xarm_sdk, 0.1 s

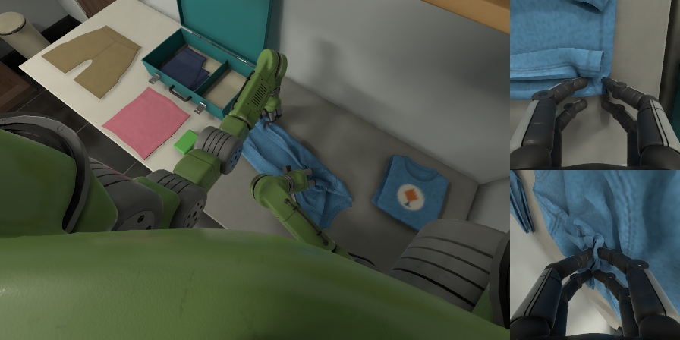R 349 -121 817, 48 -51 -71, -17 74 -65, 0, tips 18 -6 148, 18 9 147, -18 4 147, -18 -11 148. L 586 61 799, 1 0 -100, 60 80 0, 20, tips 18 18 147, 18 -18 147, -18 -19 147, -18 18 146. Base. Camera 87 10 1512, 34 7 -94, 20 -98 0
right.set_servo_cartesian([348.8, -121.2, 817.3, -137.8, 15.8, -153.3])
right.set_gripper_position(0)
right.move_thumb(18.1, -5.9, 147.9)
right.move_index(18.4, 8.9, 146.9)
right.move_middle(-18.4, 4.1, 147.3)
right.move_ring(-18.4, -11.0, 147.6)
left.set_servo_cartesian([585.9, 60.8, 799.2, 180.0, 0.4, 143.3])
left.set_gripper_position(137)
left.move_thumb(18.2, 18.4, 146.9)
left.move_index(18.4, -18.0, 146.7)
left.move_middle(-18.4, -18.7, 147.1)
left.move_ring(-18.4, 17.7, 146.3)
base.move(0.0, 0.0, 0.0)

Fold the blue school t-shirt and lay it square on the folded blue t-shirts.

right.set_servo_cartesian([345.3, -120.2, 816.8, -137.8, 15.8, -153.3])
right.move_thumb(18.1, 22.8, 130.0)
right.move_index(18.4, -28.7, 121.9)
right.move_middle(-18.4, -34.2, 119.6)
right.move_ring(-18.4, 27.7, 122.1)
left.set_servo_cartesian([585.9, 60.8, 799.1, 180.0, 0.4, 143.3])
left.set_gripper_position(142)
left.move_thumb(18.2, 17.6, 146.9)
left.move_index(18.4, -18.6, 146.9)
left.move_middle(-18.4, -18.9, 147.3)
left.move_ring(-18.4, 17.9, 146.3)
base.move(0.0, -0.1, 0.0)
